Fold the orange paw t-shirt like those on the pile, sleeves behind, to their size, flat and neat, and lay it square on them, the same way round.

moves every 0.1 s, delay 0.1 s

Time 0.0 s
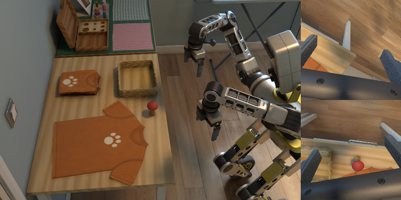C546 R549754549500600500543500410110e592721602 L557761461500600500543500410110e624720438

hold
R500498500 L500498500
R500493500e500493500 L500493500e500493500
R500486500e500486500 L500486500e500485500
R500481500e500481500 L500480500e500481500
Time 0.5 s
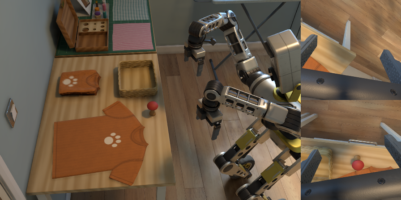C546 R549751549500600500543500410110e593719602 L557759461500600500543500410110e624719439

R500476500e500479499 L500476500e499480501
R500474500e500478498 L500475500e499479502
R500478500e500479499 L500478500e500479501
R500481500e500479500 L500480500e500480500
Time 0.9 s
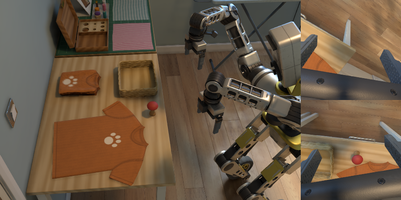C546 R549741549500600500543500410110e593710601 L557748461500600500543500410110e624710439

R500481500e500480500 L500481500e500480499
R500480500e500480500 L500481500e500480500
R500480500e500480500 L500481500e500480500
R500480500e500480500 L500479500e500480500
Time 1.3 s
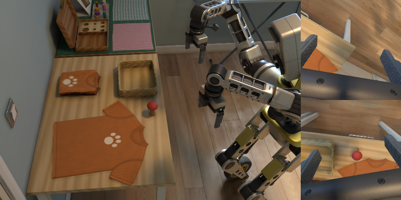C546 R549732549500600500543500410110e593701601 L557740461500600500543500410110e624701439

R500480500e500480500 L500479500e500480500
R500481500e500480500 L500481500e500480500
R500481500e500480500 L500482500e500480499
R500483500e500481501 L500483500e500480499
